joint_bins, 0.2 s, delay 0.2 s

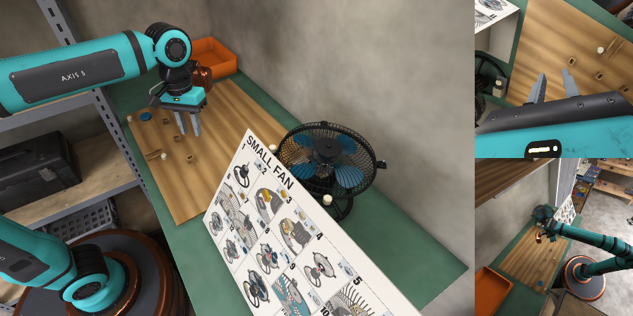R joints -4 -12 106 -8 88 -34, 528 5 170, -1 -14 -99, -63 77 -10, 32. Base. Camera 385 -523 637, 31 59 -74, 86 -51 -5

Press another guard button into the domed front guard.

110 123 141 124 122 91 74 128 128 128
